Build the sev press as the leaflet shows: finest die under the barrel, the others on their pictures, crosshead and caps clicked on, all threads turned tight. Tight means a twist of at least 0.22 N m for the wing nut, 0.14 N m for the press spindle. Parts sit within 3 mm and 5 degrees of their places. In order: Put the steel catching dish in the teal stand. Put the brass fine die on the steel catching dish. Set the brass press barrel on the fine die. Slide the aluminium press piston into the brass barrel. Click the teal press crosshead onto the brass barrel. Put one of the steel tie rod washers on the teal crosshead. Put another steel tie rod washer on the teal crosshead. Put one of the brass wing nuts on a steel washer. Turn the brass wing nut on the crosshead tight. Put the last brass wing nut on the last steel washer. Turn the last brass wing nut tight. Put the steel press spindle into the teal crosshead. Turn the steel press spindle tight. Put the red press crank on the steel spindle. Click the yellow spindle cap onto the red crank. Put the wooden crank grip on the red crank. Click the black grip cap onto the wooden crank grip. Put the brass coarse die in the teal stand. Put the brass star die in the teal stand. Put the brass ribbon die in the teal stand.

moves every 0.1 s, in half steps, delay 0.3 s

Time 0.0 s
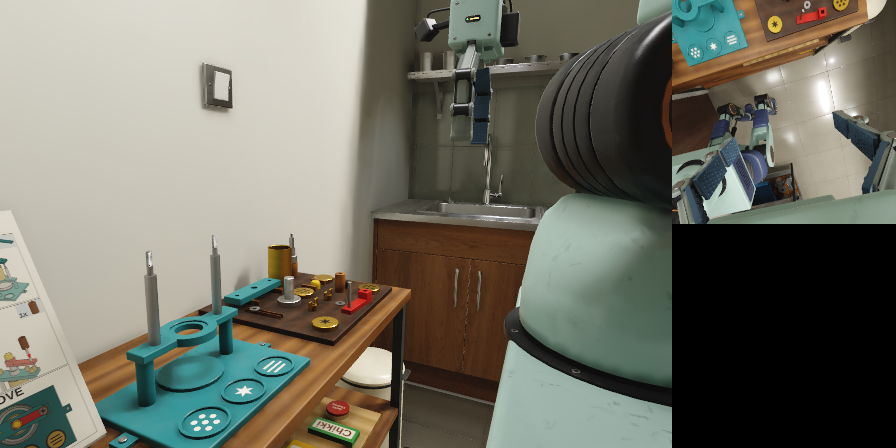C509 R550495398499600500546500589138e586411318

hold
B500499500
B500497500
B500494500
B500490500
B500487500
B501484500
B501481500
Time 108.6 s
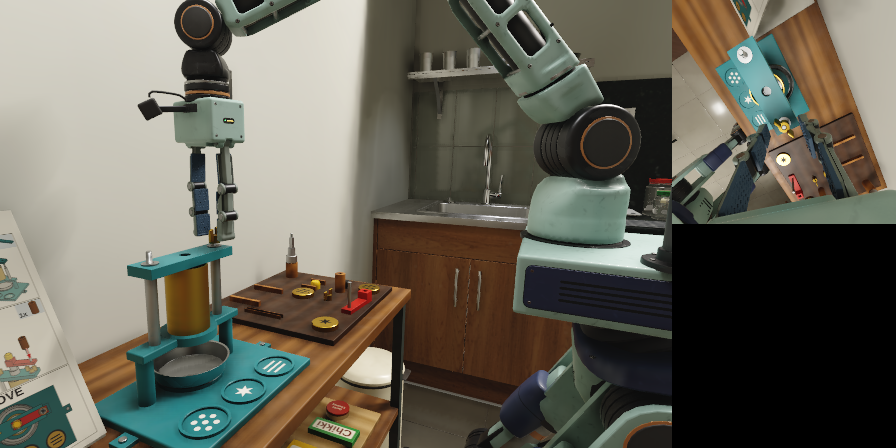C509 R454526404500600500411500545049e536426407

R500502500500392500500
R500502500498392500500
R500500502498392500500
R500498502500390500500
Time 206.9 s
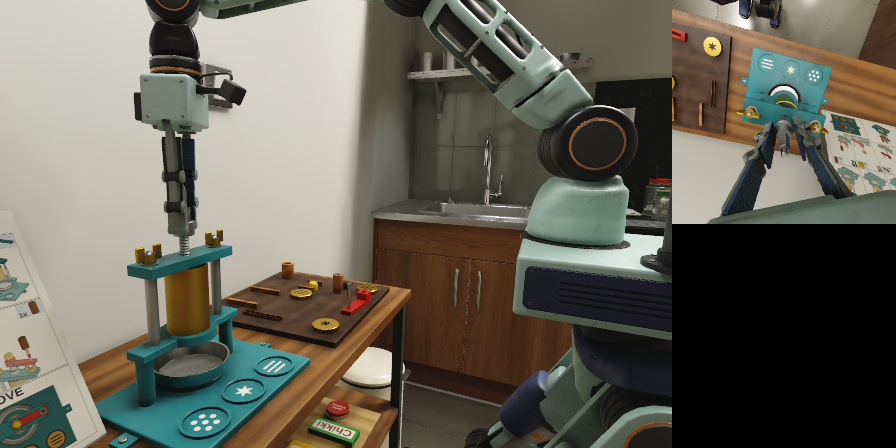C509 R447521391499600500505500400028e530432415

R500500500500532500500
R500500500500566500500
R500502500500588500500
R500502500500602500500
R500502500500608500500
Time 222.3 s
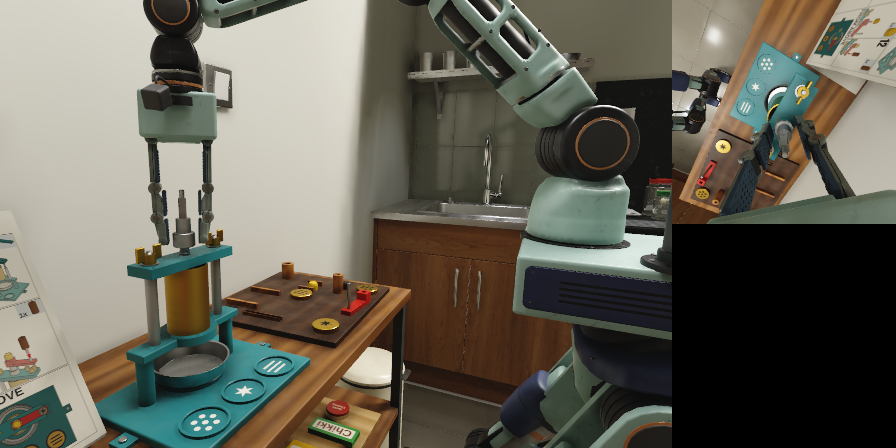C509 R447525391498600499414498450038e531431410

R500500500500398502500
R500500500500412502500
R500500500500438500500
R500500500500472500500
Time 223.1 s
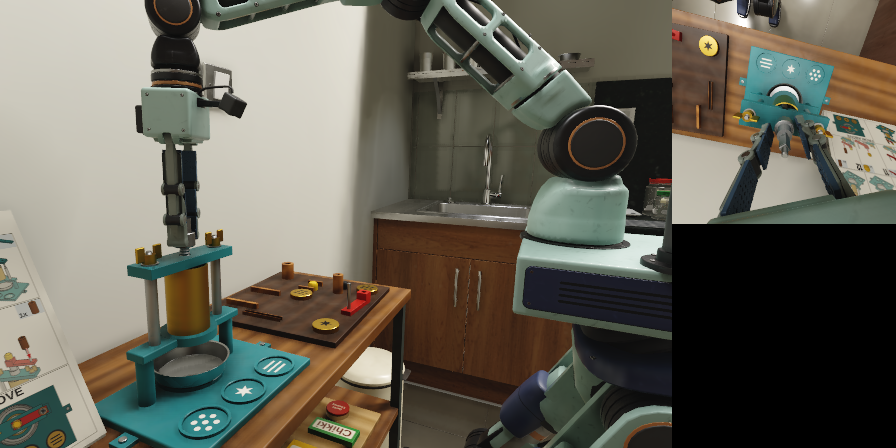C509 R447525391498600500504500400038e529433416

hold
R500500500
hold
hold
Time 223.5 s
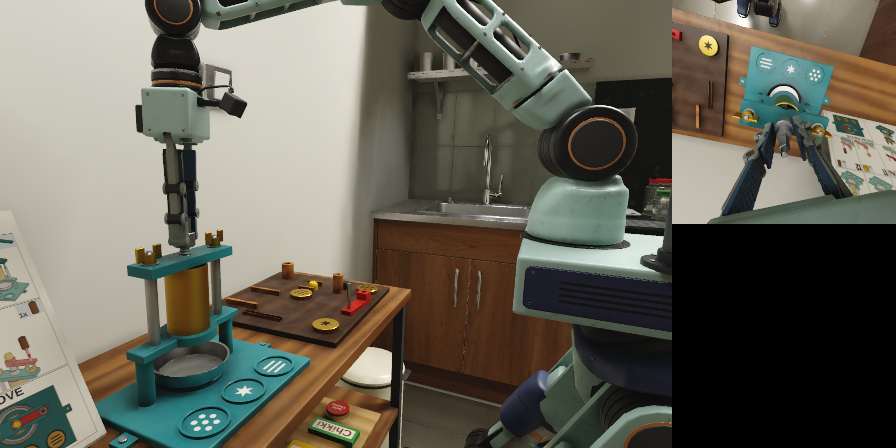C509 R447525391498600500504500400029e529433416

hold
hold
R500500500500532500500
R500502500500566500500
R500502500498590498500
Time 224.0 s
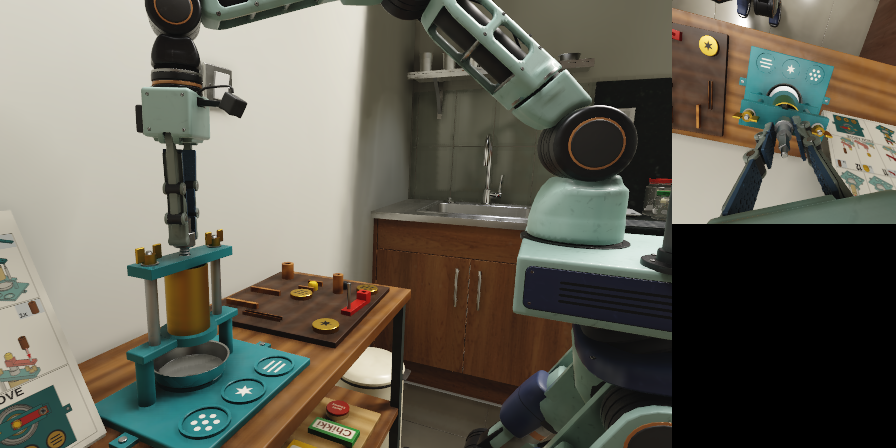C509 R447525391498600500504500400028e529433416

R500502500498600498500
R500502500498608500500
R500502500500608500500
R500502500500610500500
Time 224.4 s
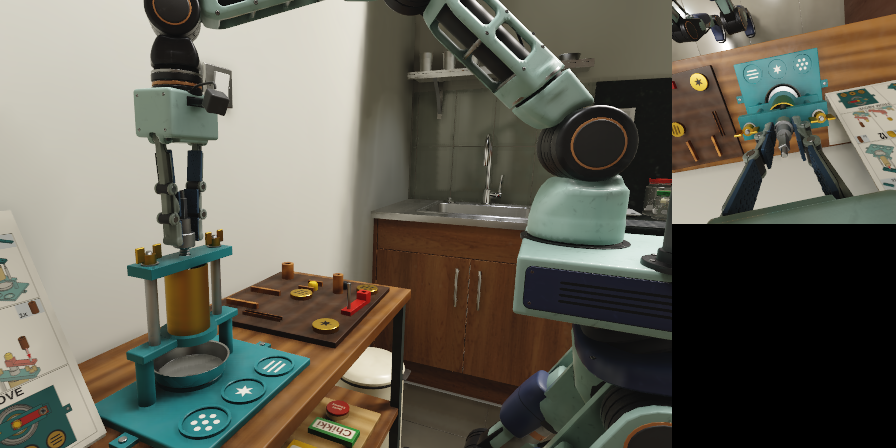C509 R447525391499600500445499416028e530432413

R500502500498608500500
R500502500498608500500
R500502500500608500500
R500502500500610500500
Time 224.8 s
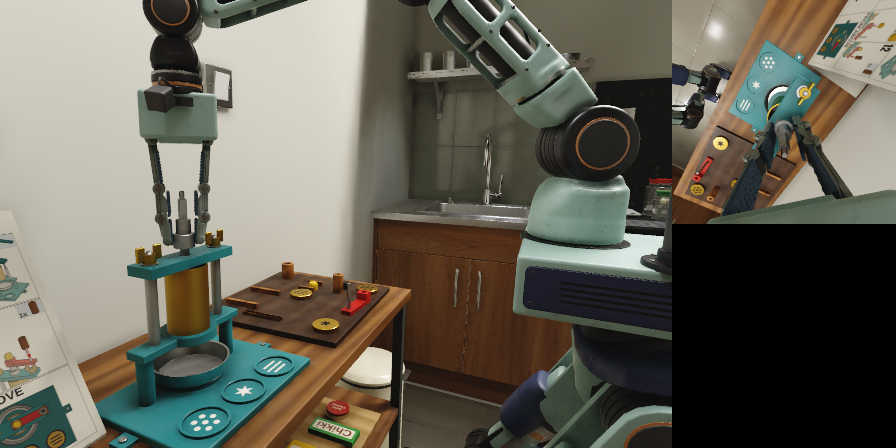C509 R447525391498600500402498483028e531431408

R500502500500608500500
R500502500498610500500e502500469
R500502500498608500500
R500502500500608498500
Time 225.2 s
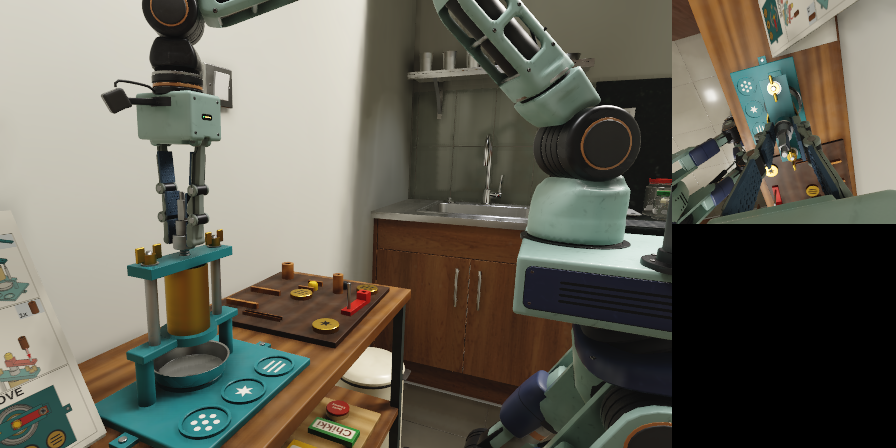C509 R447525391498600500420498560028e532430402

R500502500500610498500
R500504500498608500500
R500504500498606500500
R500504500498608500500
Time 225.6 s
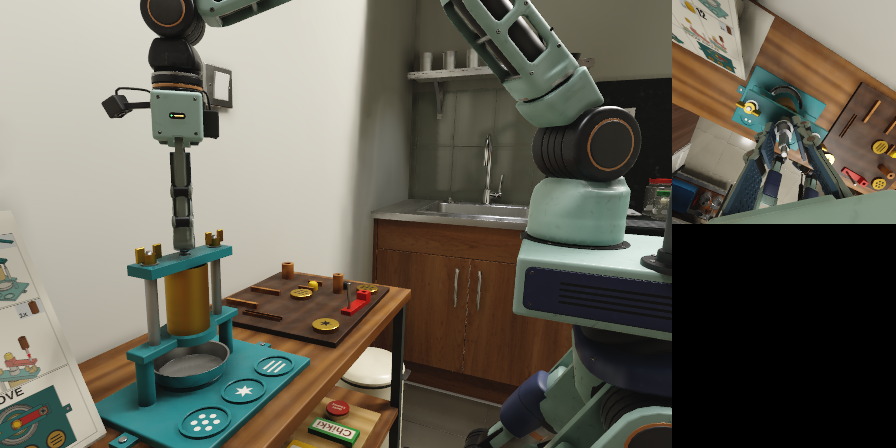C509 R447526391498600501489499599028e532431396

R500504500498610500500
R500504502498608500500
R500504502498608500500
R500504502498606500500
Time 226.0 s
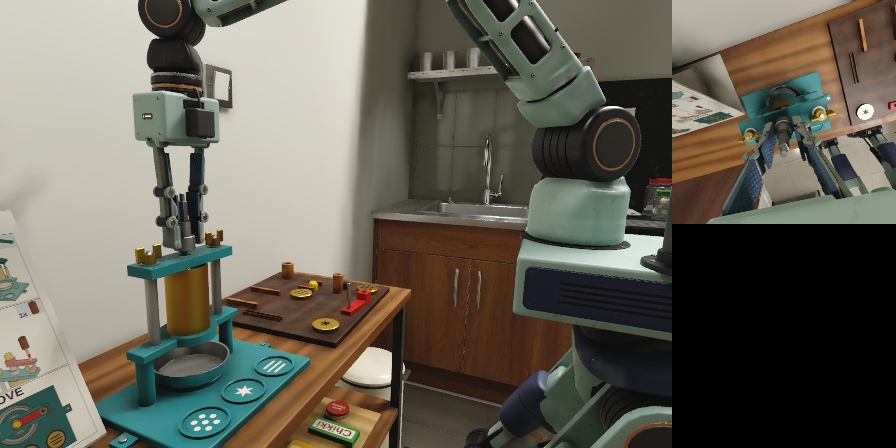C509 R447526391498600501564500577028e532431391

R500504502498608500500
R500504502498610500500
R500504502500610500500e500508469
R500504502500608500500
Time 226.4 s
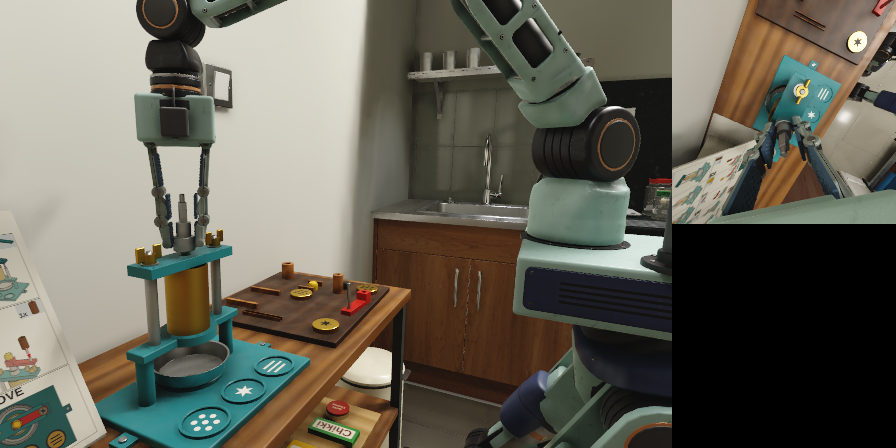C509 R447526391499600500600501506028e532433386

R500504502500606500500
R500504502500608500500
R500504502500606500500
R500502502500596498500
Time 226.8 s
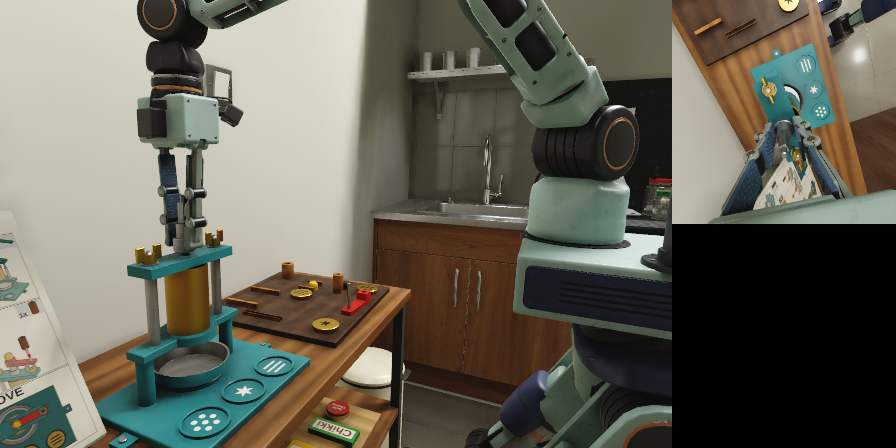C509 R447526391498600500572501431028e533435381

R500502502500578498500
R500502502500546500500
hold
hold
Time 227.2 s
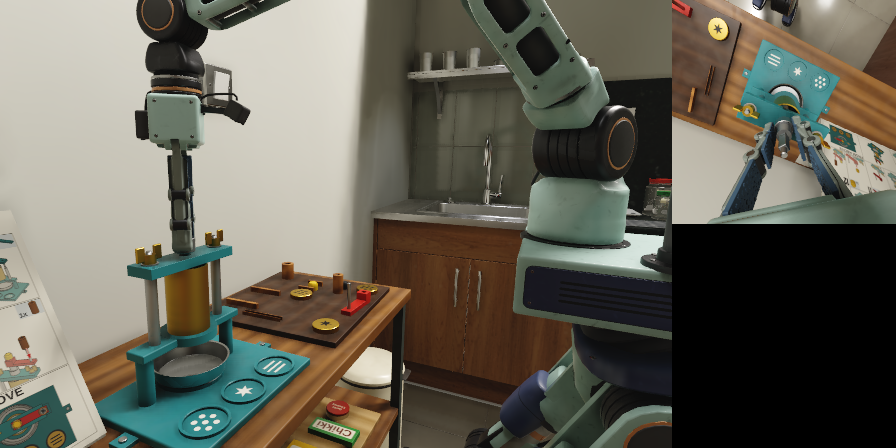C509 R447527391499600500511500401028e532437376

hold
R500502502498500500510
hold
hold
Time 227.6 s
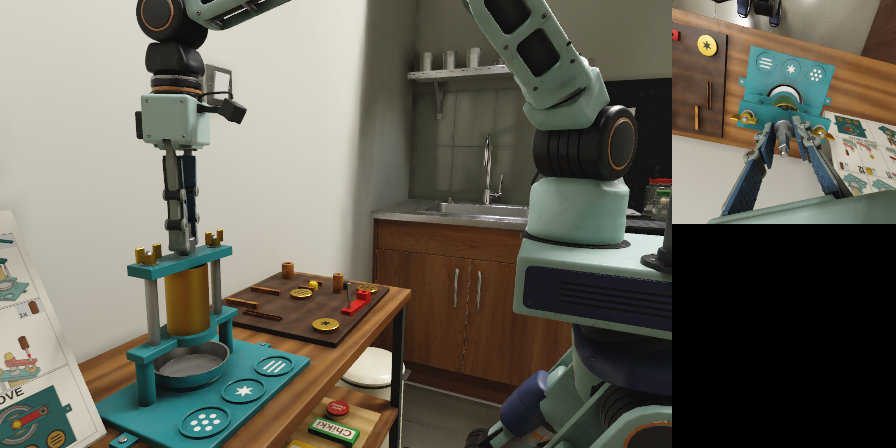C509 R447527391498600500504500400028e532437376

hold
R500500498500482500500
R500500498502452500500
R500500500502422500500
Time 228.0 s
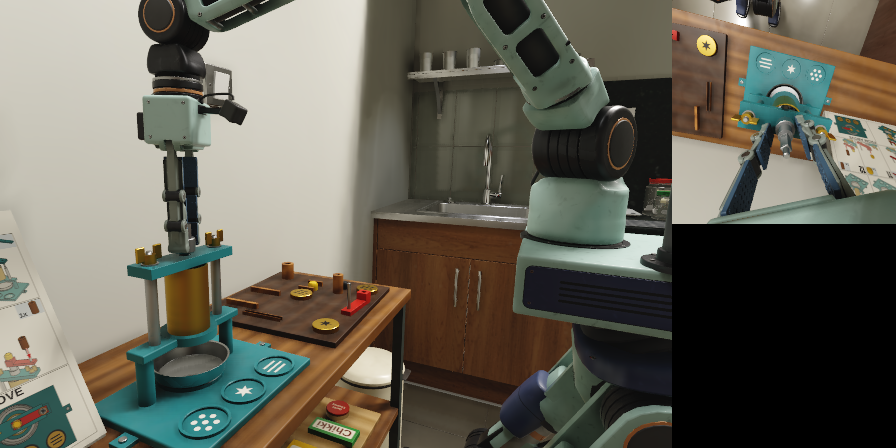C509 R447527391498600499504499400038e532437376

R500500500500402500500
R500498500500394500500e500492520
R500498498500392500500
R500500498500390500500
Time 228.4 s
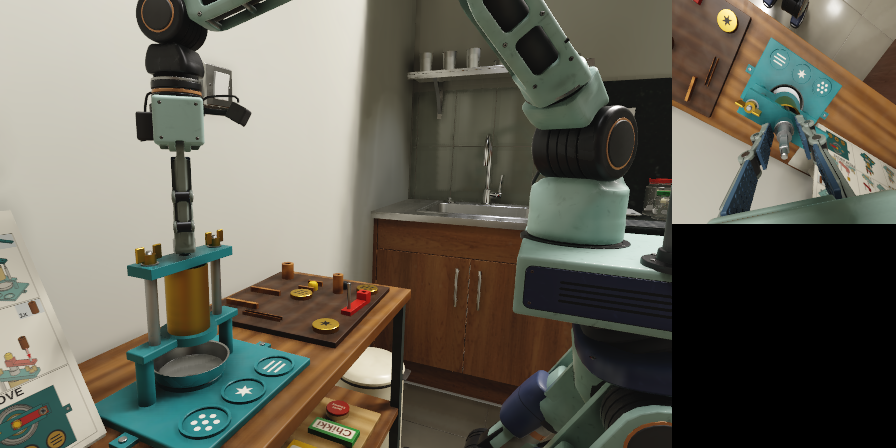C509 R447527391499600500554501416038e532435379

R500500502500390500500
R500500500500392500500
R500500500500390500500
R500500500500390500500
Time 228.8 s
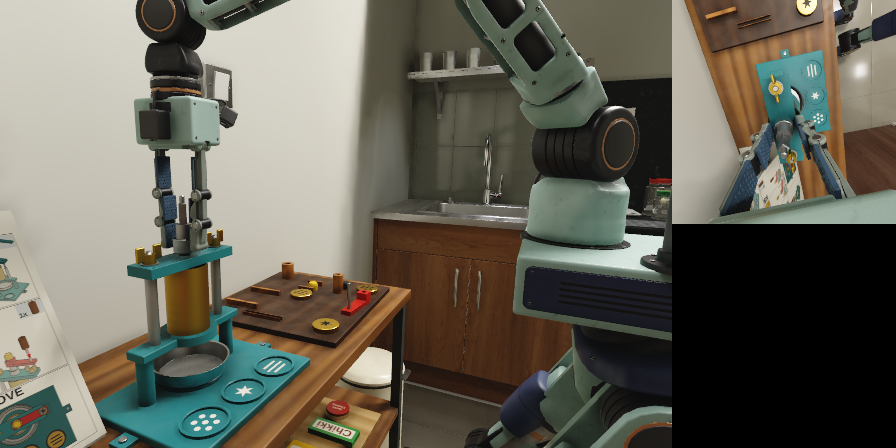C509 R447527391499600500598501482038e532434384

R500500500500392500500
R500500500500390500500
R500500500500390500500
R500500500500392500500
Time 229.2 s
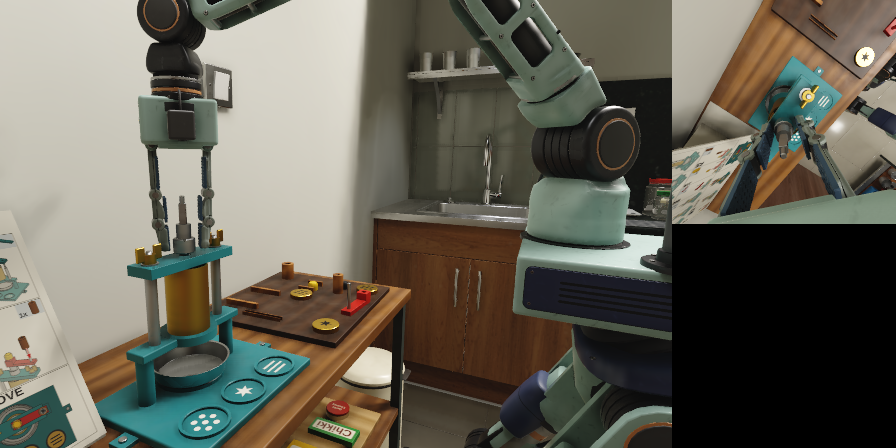C509 R447527391499600500580501560038e532432390

R500500500500390500500e499496516
R500500500500390500500
R502500498500392500500
R500500500502392500500
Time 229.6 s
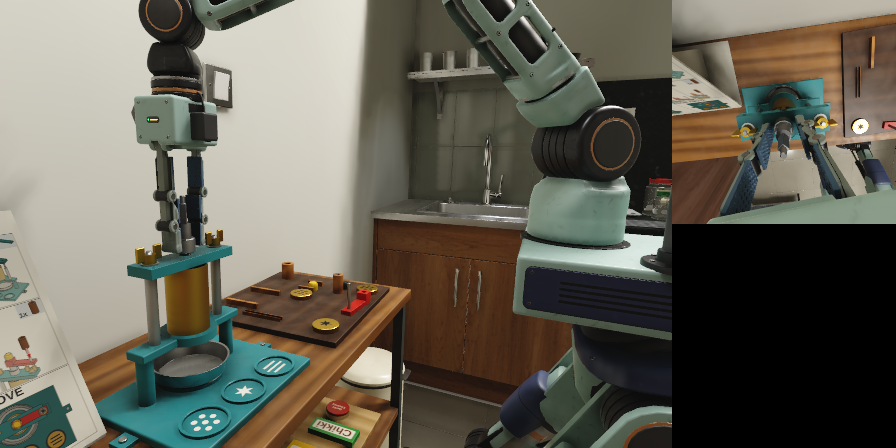C509 R447527391498600500509500600038e532431395

R500500500500390500500
R500500500500390500500
R500500502500390502500
R500500500500398502500
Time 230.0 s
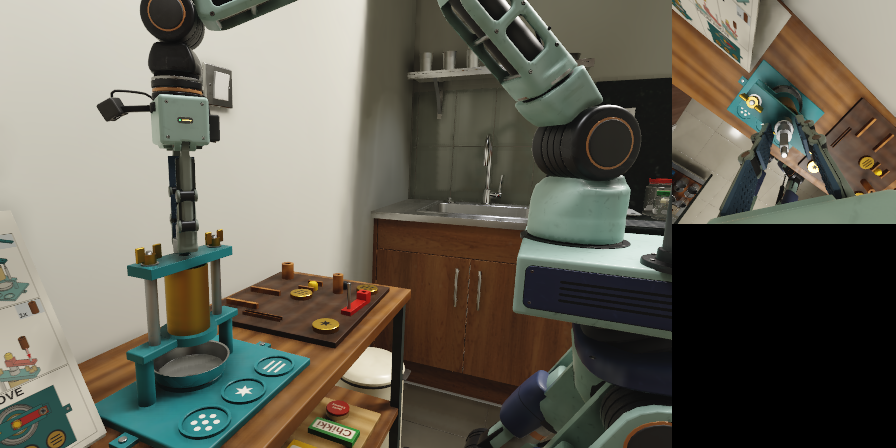C509 R447527391498600500434499575038e531431400

R500500500500410500500
R498500500500440500500
R498500500500472500500
R500500500
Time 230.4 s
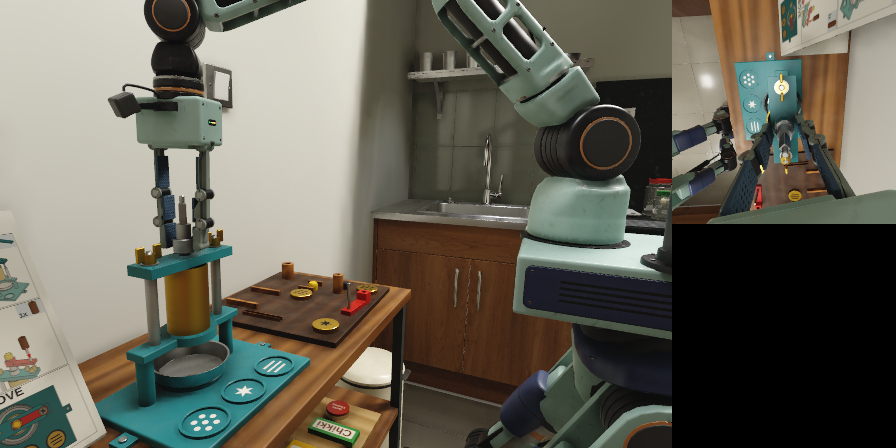C509 R447527391498600500400498508038e531431406

hold
R502500498500502500462
hold
hold
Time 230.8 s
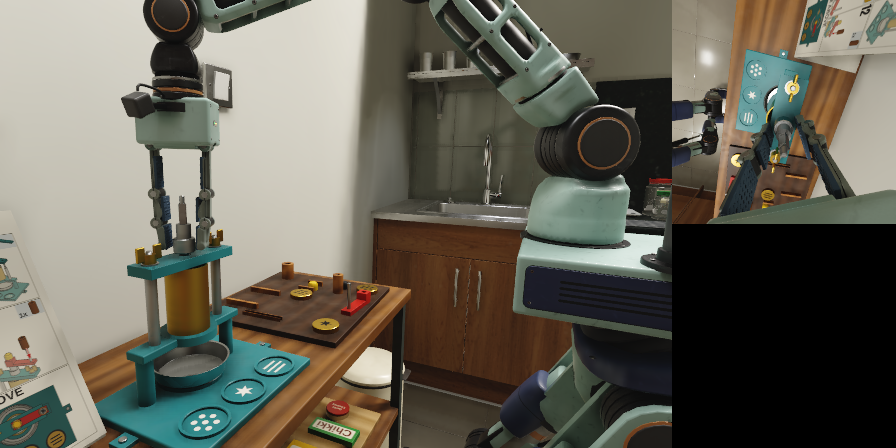C509 R447527391498600500400498496038e531431407

hold
hold
hold
hold
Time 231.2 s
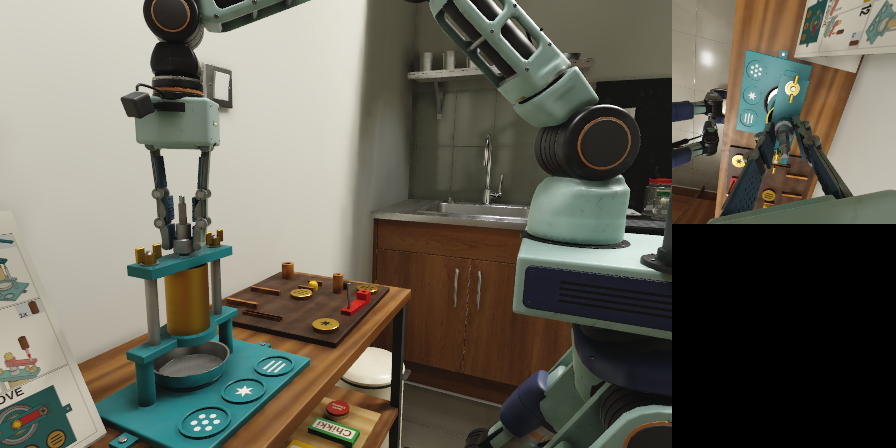C509 R447527391498600500400498496028e531431407

hold
R500500500500530500500
R500500500500560500500
R500500502500582500500
R500500502498594500500
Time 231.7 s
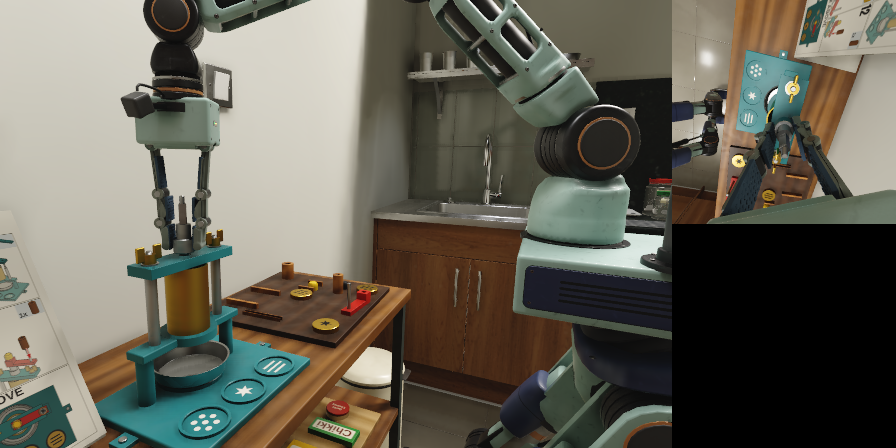C509 R447527391498600500400498505028e531431406

R500500502498600498500
R500500500498602498500
R500500500498600498500
R500500500498600498500
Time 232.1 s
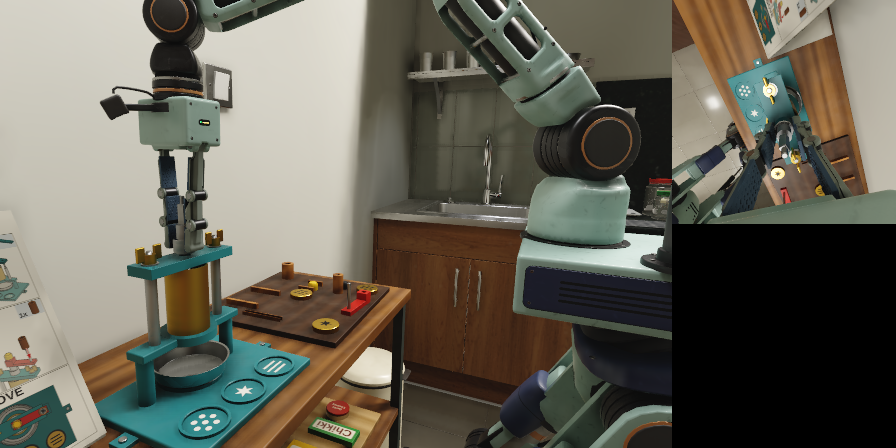C509 R447527391498600500425498566028e531430402

R500502500498600498500
R500502500498598498500e503504473
R500500500498588500500
R500500500498574500500
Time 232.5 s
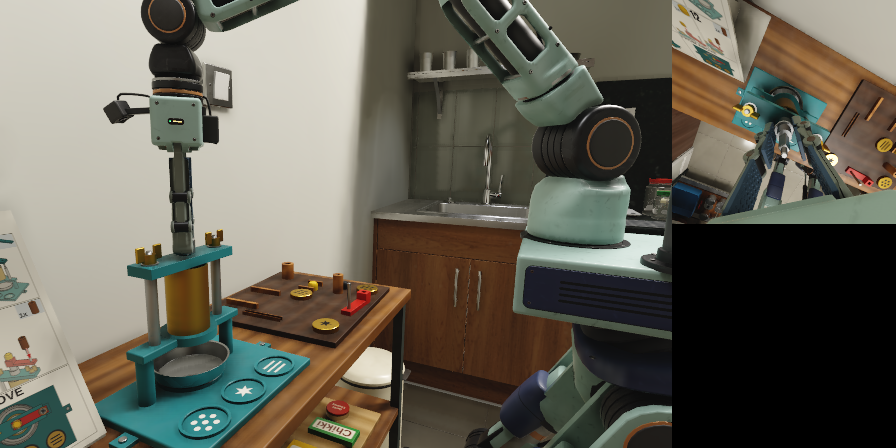C509 R447527391498600500490499600028e532431397

R500500500498564500500
R500500500498554500500
R500500500498542500500
R500500500498530500500
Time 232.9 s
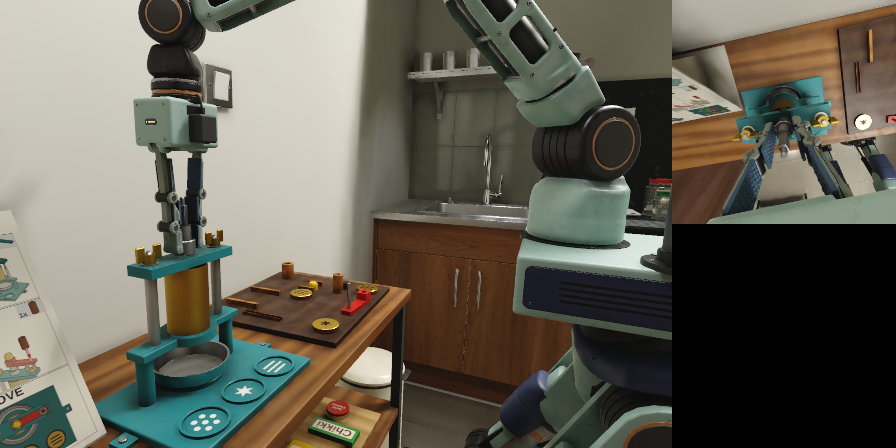C509 R447527391498600501547500588028e532431392

R500500500498516500500
hold
hold
R500500500498524502500
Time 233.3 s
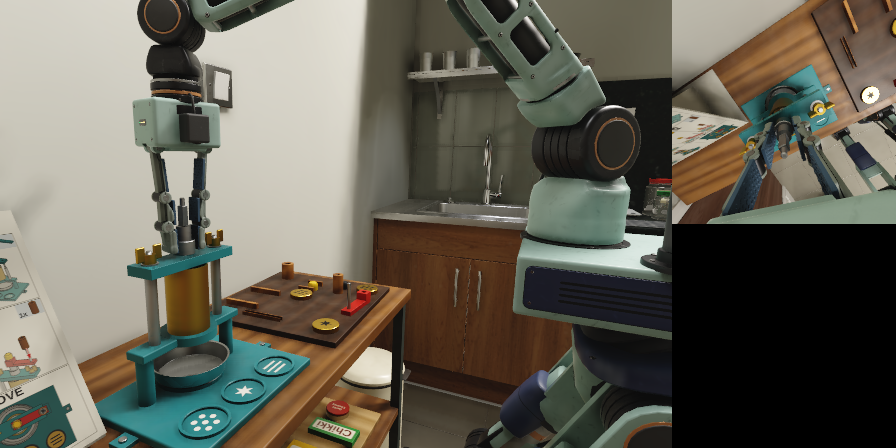C509 R447528391498600501566501575028e532432391

R500500500498548502500
R500500500498552502500
R500500500498542502500
R500500500498524502500
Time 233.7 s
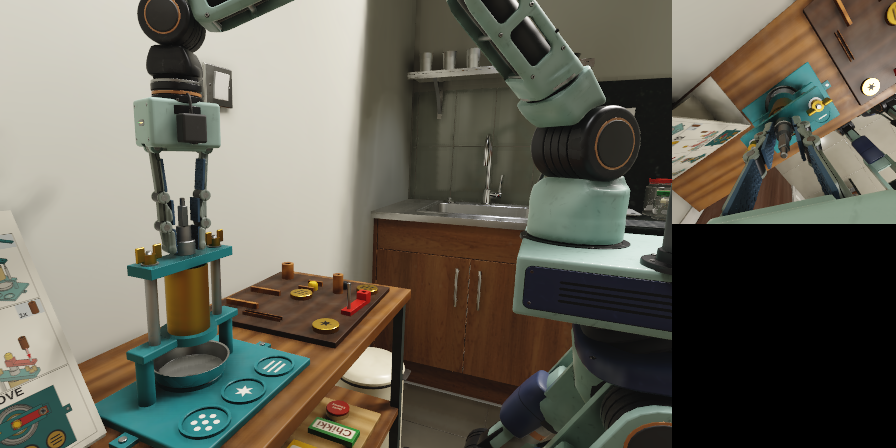C509 R447528391498600501579501561028e532432390

R500500500498508502500
hold
hold
R500500500498526502500
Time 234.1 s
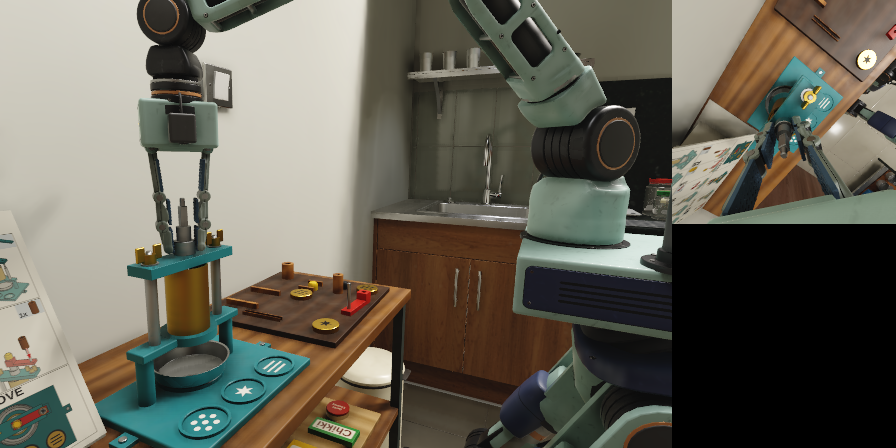C509 R447528391498600501590501545028e532432388

R500500500498550502500
R500500500498552502500
R500500500499542504500
R500500500499524504500
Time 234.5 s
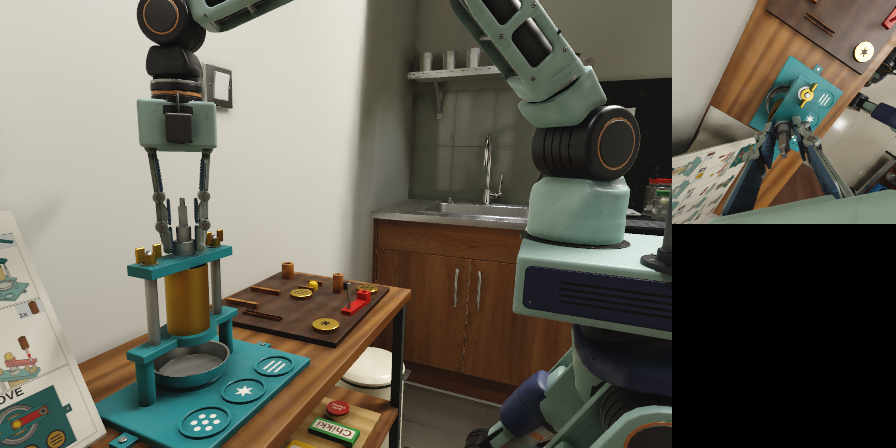C509 R447528391499600501596501527028e532433387

hold
hold
R500500500500520502500
R500500500500538502500
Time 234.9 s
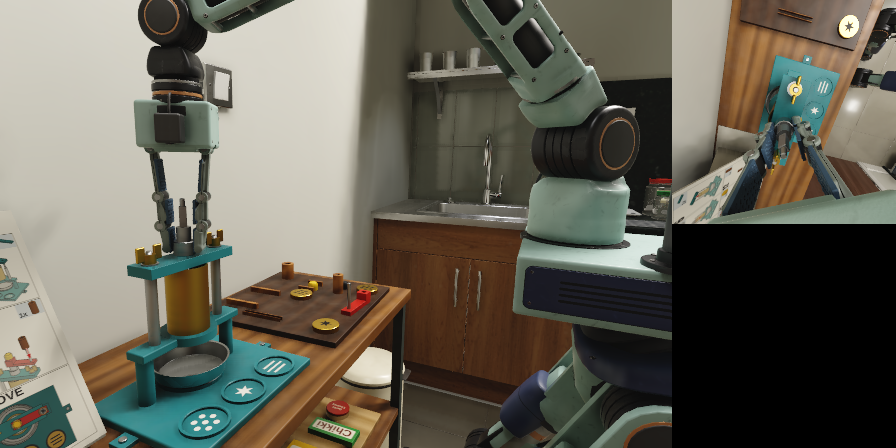C509 R447528391498600500600502508028e532433386

R500500500500540502500
R500500500500532502500
R500500500500520502500
hold
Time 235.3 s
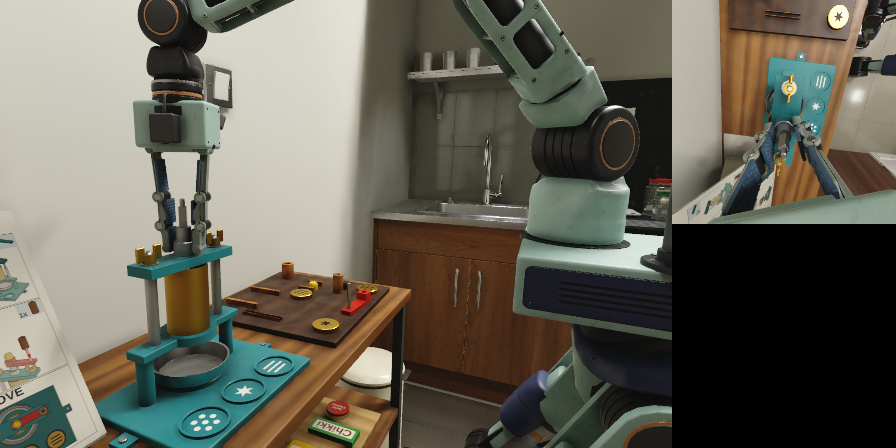C509 R447528391498600500599502487028e532433385

hold
R500500500500500502510
hold
hold
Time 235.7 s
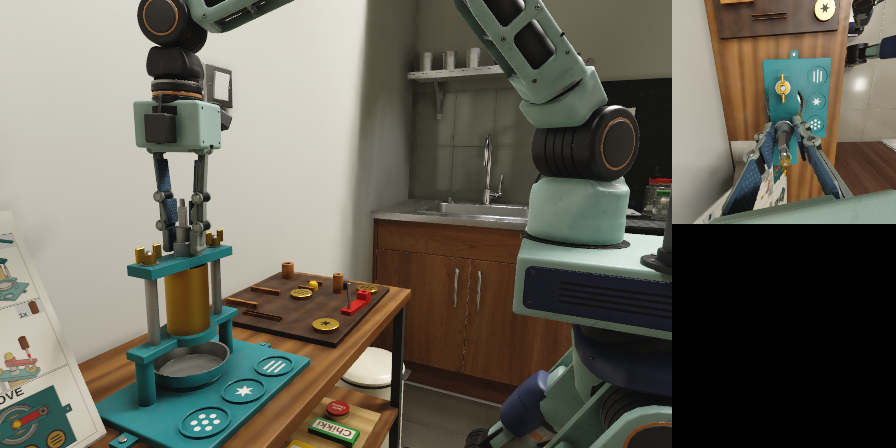C509 R447528391498600501598502479028e532433384

hold
hold
hold
R500480500
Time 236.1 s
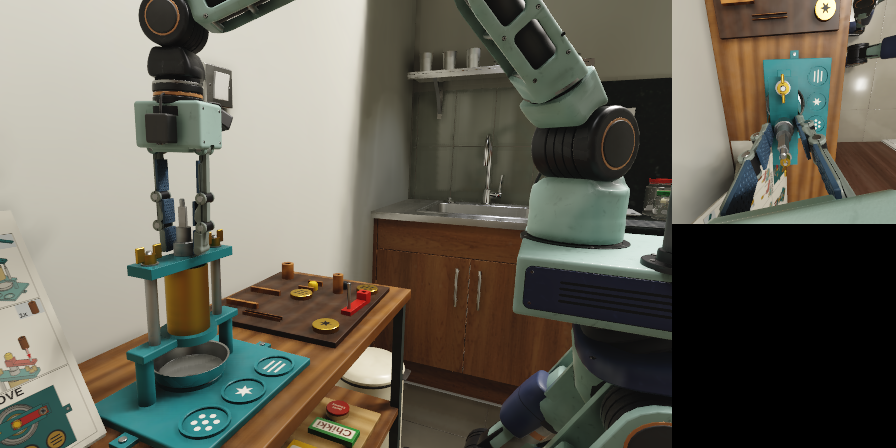C509 R447528391498600501598503479038e533433384

R500460502
R505444515
R515444534500502500500
R529464559500506500500
R539490582500506500500
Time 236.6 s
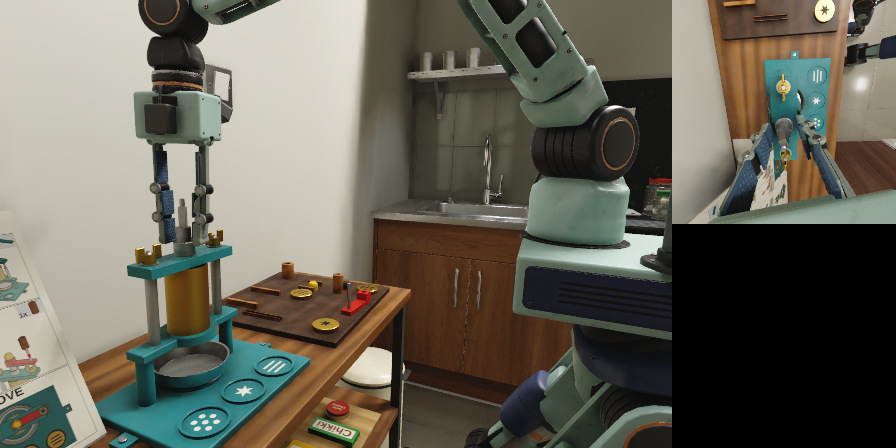C509 R447522391497600501598503479038e535431385

R551514589500508500500e527474523
R561524587500508498500
R568526582500508498500
R572526581502510500500
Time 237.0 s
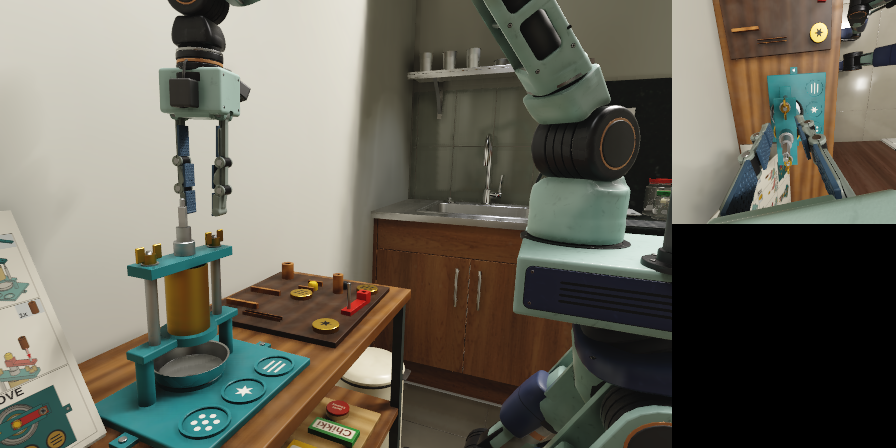C509 R454516406497600501597503475038e541424391

R577528576502510500500
R578528572502508500500
R581528575502508498500
R580528571500510498500
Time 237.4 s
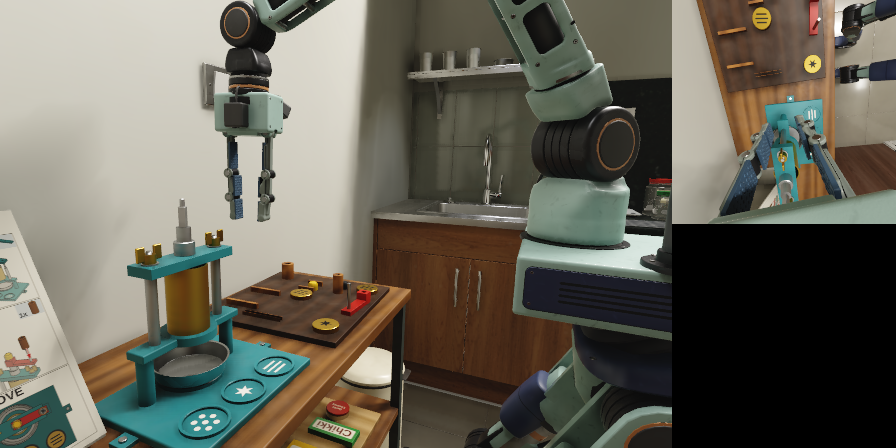C509 R469523424497600501595503468038e548419397

R582528571500510498500
R580528569502508500500
R579532567502508500500
R579538565500510498500
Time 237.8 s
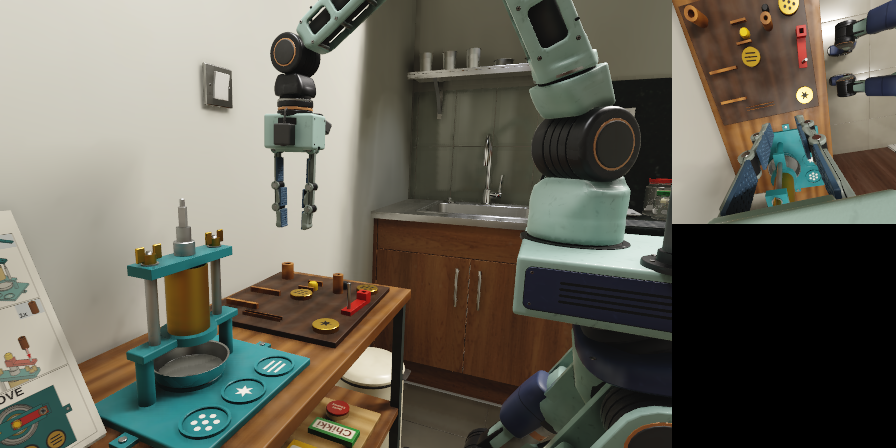C509 R486529440497600501592503462038e554415403

R577546564500510498500
R574554562502510498500
R564562552502508500500
R549566541500506500500
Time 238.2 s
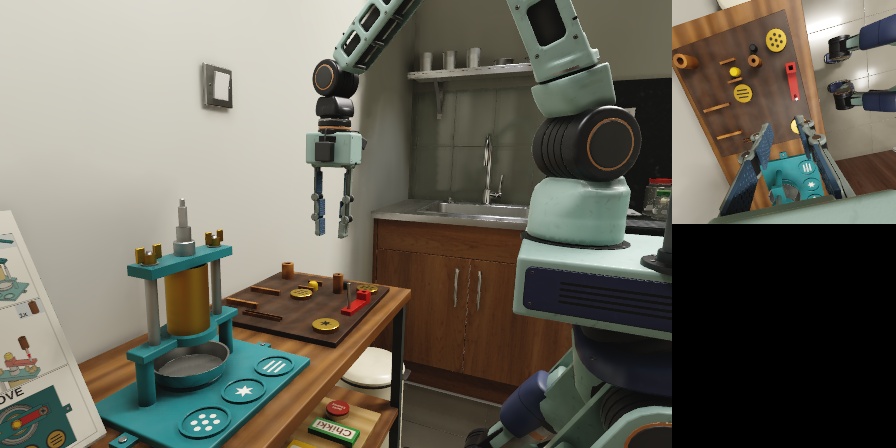C509 R503537455498600501590503456038e556414409

R534564528
R518552517
R505532505
R502518502
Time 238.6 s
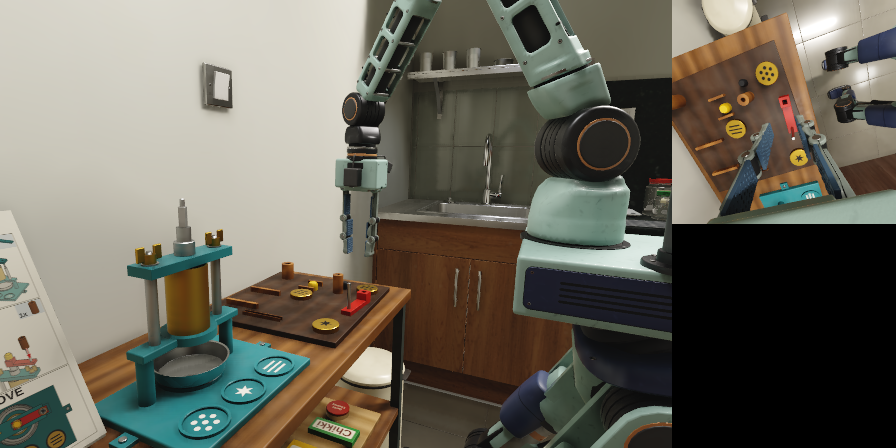C509 R516551466498600501587502451038e550417417

R500508500
hold
hold
R498516498
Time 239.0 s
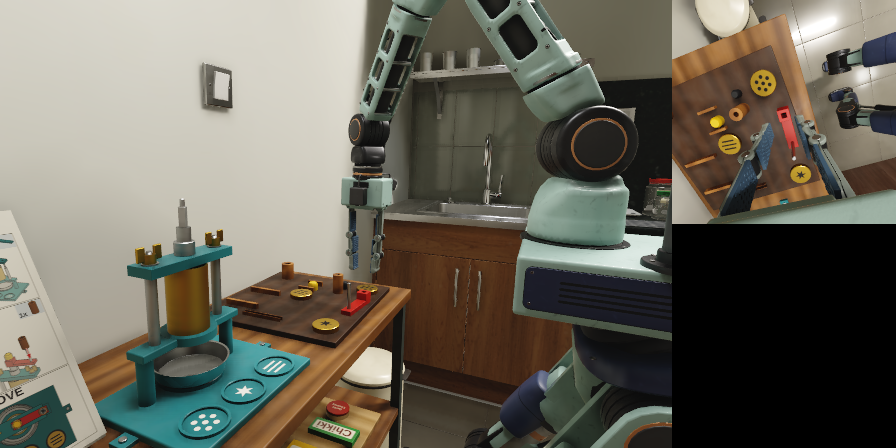C509 R517557468498600501587502451038e547419419

R498536498500500498500
R498552498
R500560498
R500554500
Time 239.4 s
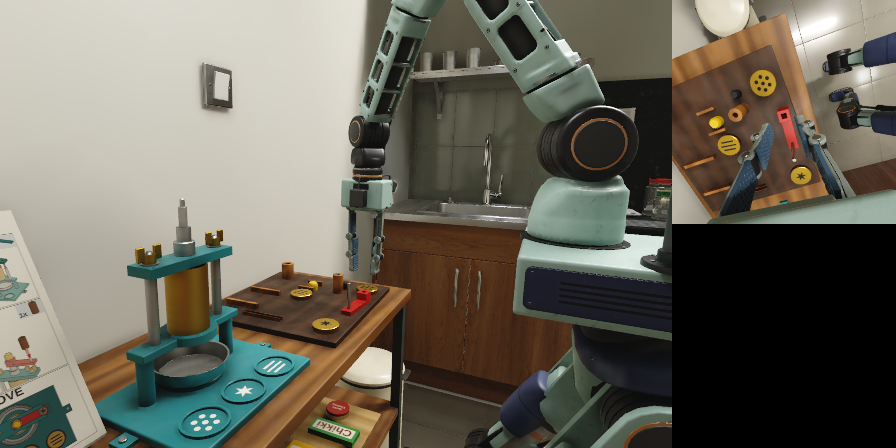C509 R517560467499600502587502451038e544421420

R500544500
R500530500
R500518500
hold
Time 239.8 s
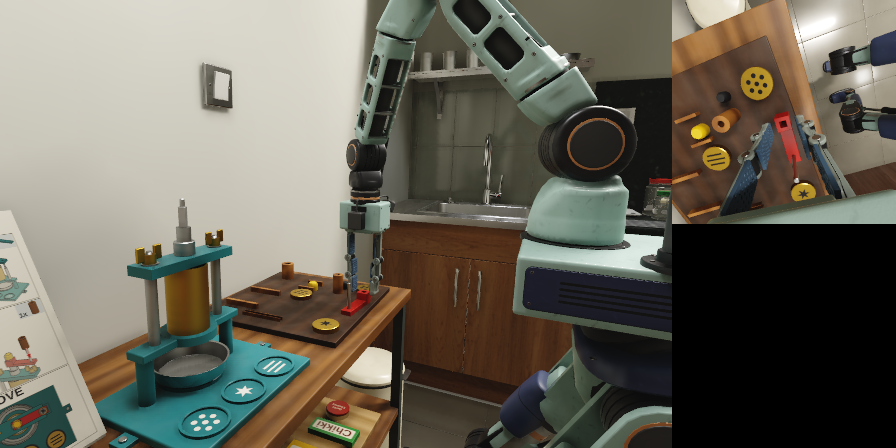C509 R517572468500600501587501451038e538428426

hold
R500500500500500500462
hold
hold
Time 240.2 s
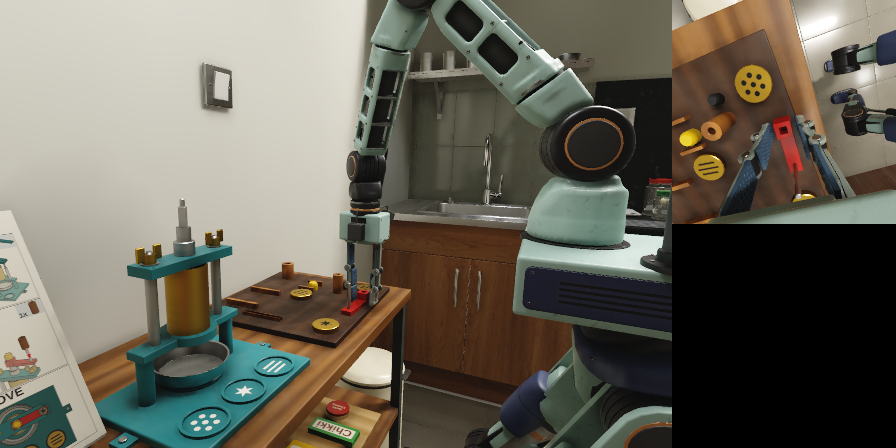C509 R517575467499600501587501451038e537429427

hold
hold
hold
hold
